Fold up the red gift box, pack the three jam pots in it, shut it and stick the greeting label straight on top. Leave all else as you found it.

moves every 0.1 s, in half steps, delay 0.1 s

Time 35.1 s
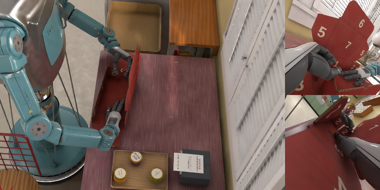C554 R496873483522592531516465592029t554604574i527644597m504653602e426800436 L498844532487526404403517518023t522468623i521430625m505428626e421808604

R494490495m501499502 L494516502
R494466493484502501500t495499504 Lt493509501
R488444489488506502500t500501500m500501499
R478428484488514502500t504502496i502494504e462460428
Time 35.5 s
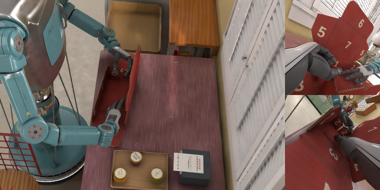C554 R494866481522594525519471594025t549603579i531633607m505652604e421797428 L498844532487526404403517518025t522469623i521429625m505428626e421808604

R471416480489522503500t506501496i497506495m499501498 Li500499500
R464412477489526505500i496510491
R464410477491526505500i496510491
R466408477491526505500t502500499i498506494 Lt493509501
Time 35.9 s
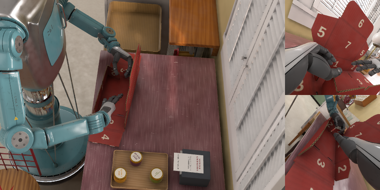C554 R487848476523597512536480591028t555604575i528641600m504653602e412785412 L498844532487526404403517518025t522469623i521428625m505428626e421808604

R466410477491528505500e456452459
R474434483493522504500
R487470491t501500500
hold
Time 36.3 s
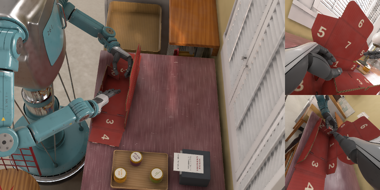C554 R482834472522598504549485586030t557604574i527644597m504653602e405778406 L498844532487526404403517518026t523469623i521428625m505428626e421808604

Rt499500500
Rt497501500
Rt496501500
Rt501500500
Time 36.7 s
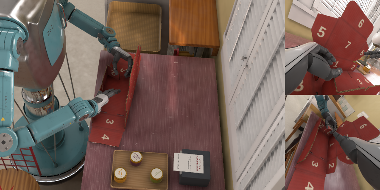C554 R482834472521598505549485586029t554604574i527644597m504653602e405778406 L498844532487526404403517518026t523470624i521428625m505428626e421808604

Rt508496500i499499501
Rt527475510i498495504m500496503
Rt528442527i496492507m500491505
Rt505412538i495490508m500486505
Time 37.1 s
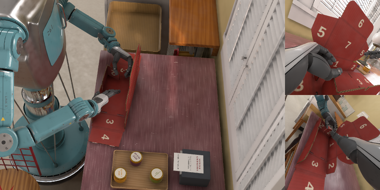C554 R482834472521598505549485586039t571592580i526640600m504651604e405778406 L498844532487526404403517518026t523470624i521428625m505428626e421808604

Rt461398530i496491506m500482503
Rt433412508
Rt447447494m500493500
Rt471474489
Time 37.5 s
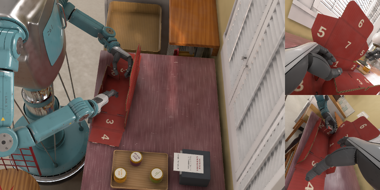C554 R482834472521598505549485586096t526473613i521630607m504631608e405778406 L498844532487526404403517518026t523470624i521428625m505428626e421808604

Rt489490494
Rt497496496
Rt498499498i500499501m500499501
R501498498511514516500t499505504i500495505m500495505
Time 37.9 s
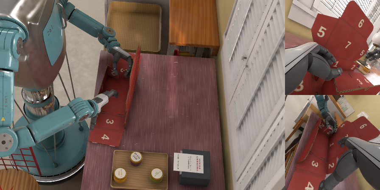C554 R482834472521598505549485586096t517464607i521630607m504630608e405778406 L498844532487526404403517518026t523470624i521428625m505428626e421808604

R503492491528534538500
R504490486540546551500i500494505m500494505
R504492484546548555500t499504502i500495503m500495503
R502492485546550555500t500503502i500496502
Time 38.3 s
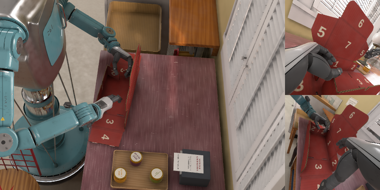C554 R481832470494596528576486564096t515469612i521623613m504624614e406777406 L498844532487526404403517518026t523470624i521428625m505428626e421808604

R502492485546550555500t500503502m500498501
R499494484546548555500t500500499i500498501
R497496484545548553500t500507503i500493503m500496501
R495496485545550553500t500501500i500501499m499500500
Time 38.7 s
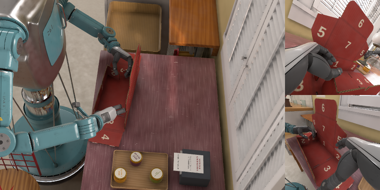C554 R481830468476573563595505530096t515472613i521619615m504621615e404777406 L498844532487526404403517518026t523470624i521428625m505428626e421808604

R495496485546550555500t500505504i500498501m500498501
R504504484542542550500t500496499i500503500m500500502
R516512483538534543500t500502502i500496505m500493506
R534528479530522531500t500507504i500492506m500496503
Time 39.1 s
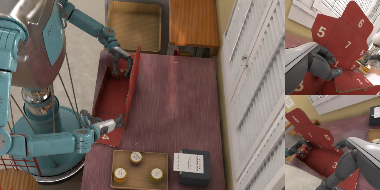C554 R481829466479540589593535506096t515473615i521619616m504619618e402779408 L498844532487526404403517518026t523470624i521428625m505428626e421808604

R557544474522510518500t500509505i500494504m500494503
R570556481515500508500t500509505i500493504m500494503
R572560495511494501500m500495503
R548556521506494498500t500499499m500496503
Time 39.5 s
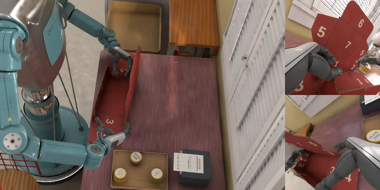C554 R494839462478526594590542510096t515484621i521611622m504611622e417790419 L498844531487526404403517518026t523470624i521428625m505428626e421808604

R518548547t500501500
R483536547498500501500t500504501i500496501m500499500
R454518528t500510503i500493502m500498499
R439506520t500499499i500499500m500499500
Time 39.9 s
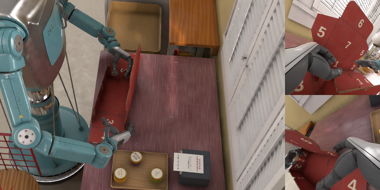C554 R492846471477525594590542511096t515488622i521606623m504609623e417794424 L498844532487526404403517518026t523470624i521428625m505428626e421808604

R440502529t500497499i500503499m500500501
R451502546
R465500558
R483500568
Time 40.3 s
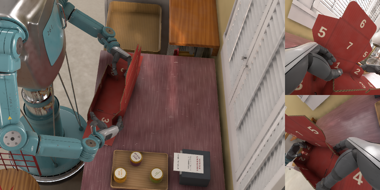C554 R482846479477526594590542510096t515485621i521609622m504610624e406795423 L497845531487526404403517518029t522472624i521428625m505428626e421808604

R502500570i501500500e509512516
R523502568e529514520
R540500557
R534500538
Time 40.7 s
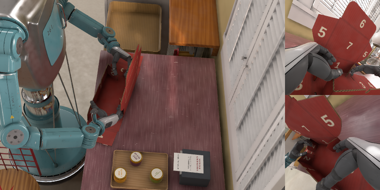C554 R485847492477525594590542511096t515485621i521608623m504609624e410797427 L498844532487526404403517518029t522472624i521428625m505428626e421808604

R517500516
R496492478m501501499
R479480437t500499500m501500500
R461476412499500502500t500504502i500496502m500493501
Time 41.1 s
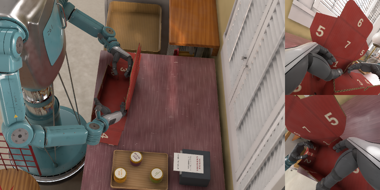C554 R485844489477525594590542511096t515485621i521608623m504609624e409796424 L498844532487526404403517518029t522472624i521428625m505427626e421808604

R448480409499500504500t500509504i500490503m500488502
R433488418498502509500t500510503i500489503
R423496425497504511500t500509501i500492501m500494500
R414506444498504509500t500508500i500495500m500496500
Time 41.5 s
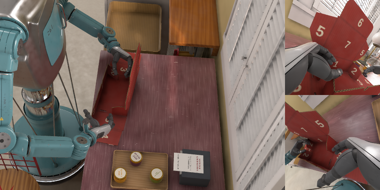C554 R472842471478526594588547508088t515495624i521598626m504598626e397786414 L498844532487526404403517518029t522472624i521428625m505427626e421808604

R411512466500502506500i500496500m500495500
R421518501499502504500t500506500i500495500m500495500
R440522537i500495500m500495500
R475522556t500507501m500499500
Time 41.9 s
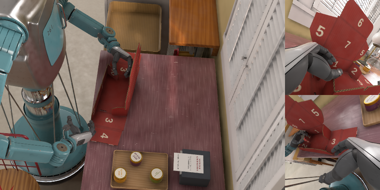C554 R455845470479526594587549506075t515502624i521592625m504592625e385782413 L498845532487526404403517518029t522472624i521428625m505427626e421808604

R513516559t500515501i500491501m500496500e519522513
R543508539t499500500i500499500m500499500
R557504510i500502500
R565502499t500493499
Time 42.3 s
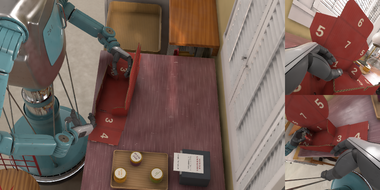C554 R462847478478526594587550506067t515507625i521587626m504590625e391786416 L498845532487526404403517518029t522472624i521428625m505427626e421808604

R567502509
R562500525i500503499
R553500543
R538500556
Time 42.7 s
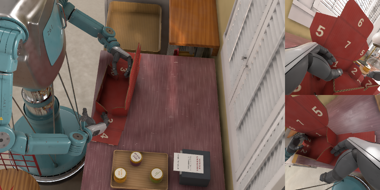C554 R474847482478526594586550507070t515504624i520587625m504590625e401792419 L498844532487526404403517518029t522472624i521428625m505427626e421808604

R522500565500500500500i501506500
R500500571
R483500570i501505500
R481500549
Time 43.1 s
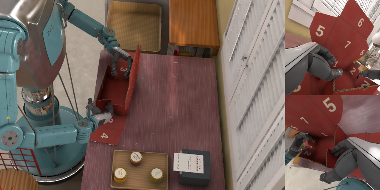C554 R475847496478526594586550507073t515504624i521593625m504590625e403795423 L498845532487526404403517518029t522473624i521428625m505427626e421808604

R490500522i500499500
R498492480i500497500
R499482435t500502500i500499500
R502474410493508496500t500506500i500494500
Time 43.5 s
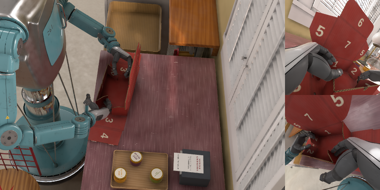C554 R474846493478526594586550506072t515504624i521591625m504591625e401793421 L498845532487526404403517518029t522473624i521428625m505427626e421808604

R505474411484522488500i500489500
R506480431478528484500t500506500i500489500
R506486452476530484500t500505500i500495500
R507488469478530484500t500505500i500497500
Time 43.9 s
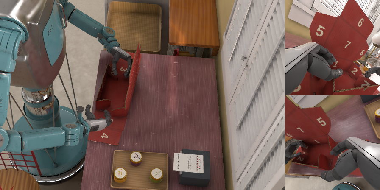C554 R475842478498541591590540484060t515511624i521581625m504590625e394783412 L498845532487526404403517518029t522473624i521428625m505427626e421808604

R508488477480528481500t500505500i500497500m500498500e448500514
R505490482483520486500t501516498i500488499m500493499
R503498489492512494500t500501500i500499500m500495500
R503502497498504499500i500503500m500495500
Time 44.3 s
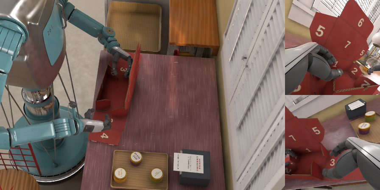C554 R477840473516550585590529466043t516522623i521573625m504585625e385784415 L497844532487526404403517518029t522472624i521428625m505427626e421808604

R502502499t499493501m500495500
Rm500495500
R501502502502498499500t500495500i500505500m499500500
R506504505505496494500t500494500i500505500m500503500
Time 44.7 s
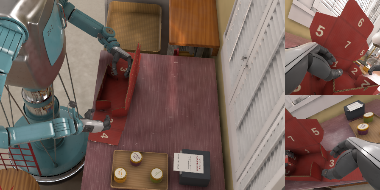C554 R477840473516549585590529467051t515514624i521580625m504581625e385784415 L497844532487526404403517518029t522472624i521428625m505428626e421808604

R511506501505496490500
R518510503507498488500m500502500e572466453
R516510497507496488500e594450445
R511510486507496488500e582454459
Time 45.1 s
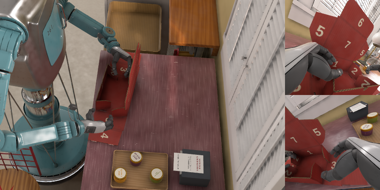C554 R480841474518545588592523469060t515510624i521584625m504584625e393780409 L497844532487526404403517518029t522472624i521428625m505428626e421808604

R505510488507496488500e558474478
R507510494507496488500
R510510497507496488500
R510508499507494488500
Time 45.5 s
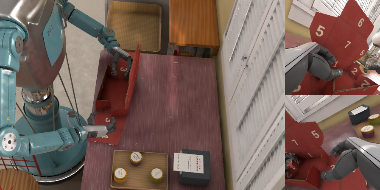C554 R482843472519538591595514473060t515509624i521584625m504584625e408774404 L498844532487526404403517518029t522473624i521428625m505428626e421808604

R510510499507494488500
R513512502509494487500t500498500i500503500m500502500
R520530519509494483500t500493500i500507500m500507500
R527544542511494480500t500494500
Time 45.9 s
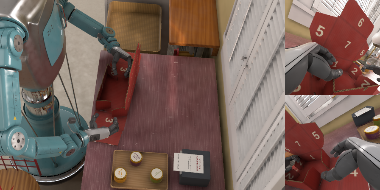C554 R485846473519530593598505479065t515507624i521587625m504586625e414779408 L497844532487526404403517518029t522473624i521428625m505428626e421808604

R526536572507496488500
R523516591503498495500
R522504600
R519500597
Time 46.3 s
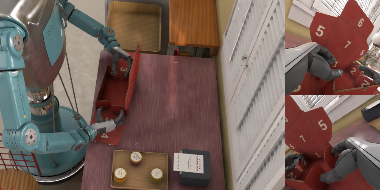C554 R490851490519525595598500481073t515503624i521591625m504591625e418790419 L497845532487526404403517518030t522473624i521428625m505428626e421808604

R511500566
R504500520t500503500i500496500m500497500
R495496462t500505500i500494500m500495500
R487494421m500495500
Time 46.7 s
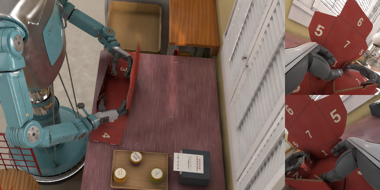C554 R491850495519526595598500481066t515507624i521587625m504587625e418792421 L498845532487526404403517518030t522473624i521428625m505427626e421808605

R481492401t501514500i500491500m500496500
R482492405t502527497i499483499m500491499
R488494439t500499500i500501500m501500500
Rm500502500
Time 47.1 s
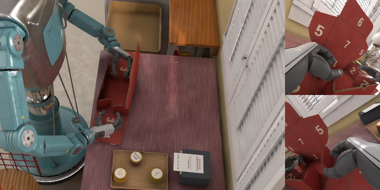C554 R487849478519526595598500481038t516525624i521575625m504580625e416784412 L498845532487526404403517518030t522473624i521428625m505427626e421808605

hold
hold
hold
L500500500500500500500
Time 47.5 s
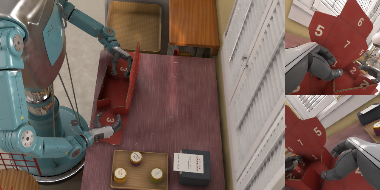C554 R487849477519526595598500481059t515510625i521584625m504584625e416784412 L498845532487526404403517518030t522473624i521428625m505427626e421808605

hold
hold
hold
hold
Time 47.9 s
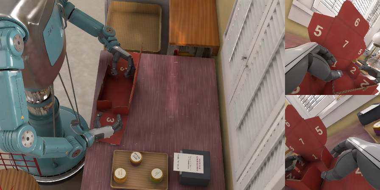C554 R487849477519526595598500481060t515510624i521584625m504584625e416784412 L498844532487526404403516518032t519475624i521428625m504428626e421808605

hold
hold
R499500498497496497500t500502500i500499500 L498506501
R503498482479478479500m500499500 L497512503
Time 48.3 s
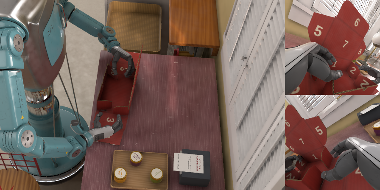C554 R487849477518526595598500481059t515510624i521584625m504584625e416784412 L498844532487526404403516518032t519475624i521428625m504428626e421808605

R509494466461458460500t501511499i500494500m500497500 L493516504499502502500
R509492460453448449500t500502500i500498500m500498500 L493516504
R507492462451446450500t500505500i500496500m500498500
R504492463451444450500t501516498i500488499m500493499
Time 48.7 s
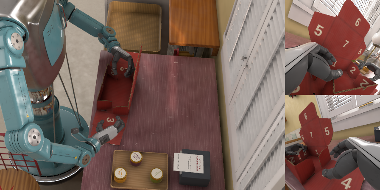C554 R488848469500552585592467520051t515516624i521581625m504582625e425778410 L498844532486526404403516519030t521473624i521428625m505428626e421808605

R504492463451444450500t500502500i500498500m500499500
R504494463451444450500t500495500i500502500m500499500
R502494464451444450500
R500494465451444448500
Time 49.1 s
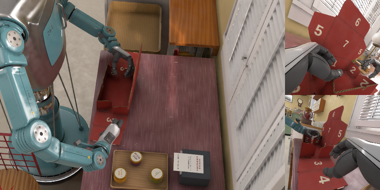C554 R488848461495580559558454567047t515517624i521579625m504579625e432770407 L498844532486526404403516519030t521473624i521428625m505428626e421808605

R499496469454448451500
R501512477465460460500
R500530485479472473500
R501540496492486488500
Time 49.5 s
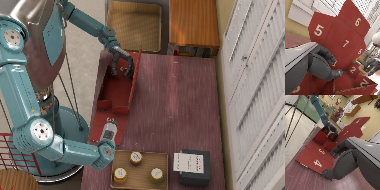C554 R488851454506593537521463590049t515515624i521579625m504579625e434767406 L498844532486526404403516519030t521473624i521428625m505428626e421808605

R501540502499496496500
R501526504
hold
hold
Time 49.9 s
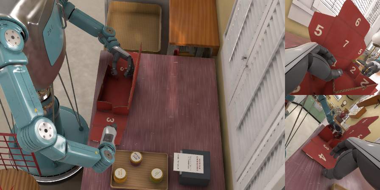C554 R488855454508593536518463591048t516517624i521579625m504579625e435770408 L497844532486526404403516519029t521473624i521428625m505428626e421808605

Rt499497501
Rt499496501
R502508508
R508506519502498501500t498495501
R511506528
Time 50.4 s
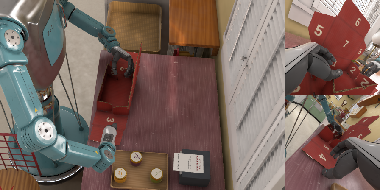C554 R489855455507593535519464591049t517515624i521579625m504579625e436769408 L497844532486526404403516519029t521473624i521428625m505428626e421808605

R514506533502496499500t497497500
R510508526t497498500
R505508517
R503502510t496501500
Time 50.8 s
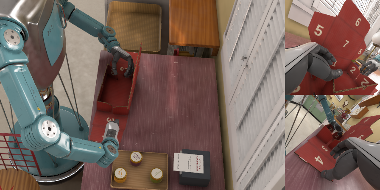C554 R491855459506593535517465592054t517510625i521579625m504579625e438770409 L497844532486526404403516519029t522473624i521428625m505428626e421808605

R503490510t496503500
R503478510t496504500
R501470510t498506500
R502466514t499508500
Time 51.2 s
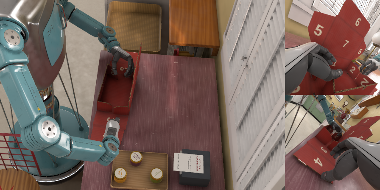C554 R491852460507593535517464592057t513508625i521579625m504579625e437767408 L498844532486526404403516519030t522473624i521428625m505428626e421808605

R503466518t501510500
R503466524t501511499
R504468528t503513499
R506470534t503514499
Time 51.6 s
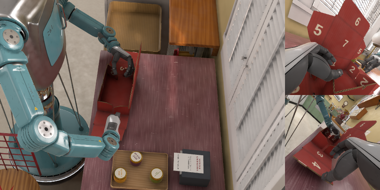C554 R492845463507593535517464592056t512508624i521579625m504579625e437763405 L497844532486526404403516519031t522474624i521428625m505428626e421808605

R505474538t504514499 L496514501
R506478540t504513499
R507482536502500501500t501499500
R506480525t500494501
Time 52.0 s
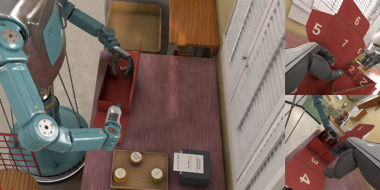C554 R493840470507593536516463592043t516522623i521579625m504579625e438762406 L497844532486526404403516519032t522475624i521428625m505428626e421808605

R503474510t499493501
R499480482
R492500452t500498500
R491528436e486504494
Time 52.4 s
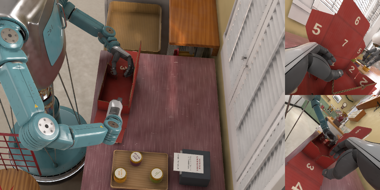C554 R493836470506593537516463591049t515515624i521579625m504579625e437760404 L497844532486526404403516519032t522475624i521428625m505428626e421808605

R489554434502500499500e493520504
R490572447504500499500
R495584462508500498500
R496572480508500500500
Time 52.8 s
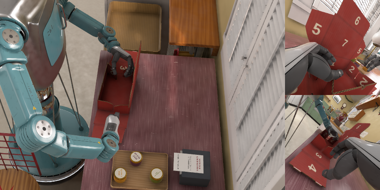C554 R490847457507592539516460590050t515515624i521579625m504579625e437767407 L497844532486526404403516519032t522475624i521428625m505428626e421808605

R498538492
hold
R502500499
hold
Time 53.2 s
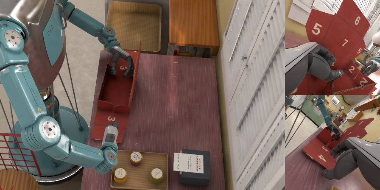C554 R490854456507591542516458589050t515515624i521579625m504579625e438771410 L497844532486526404403516519032t522475624i521428625m505428626e421808605

hold
hold
R502500499
hold
R504502499
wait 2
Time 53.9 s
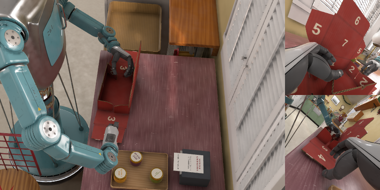C554 R491854456507591542516458589050t515515624i521579625m504579625e438771410 L497844532486526404403516519032t522475624i521428625m505428626e421808605

hold
R507506510494498500500
R512510519489496499500
R511508524492496500500
R507508523
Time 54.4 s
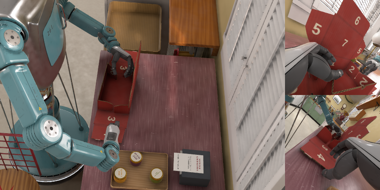C554 R492855458507593537515462591049t516515624i521579625m504579625e440770411 L497844532486526404403516519032t522475624i521428625m505428626e421808605

R503508524t499499500
R502508527
R503510522t498503501
R501508516t498507501
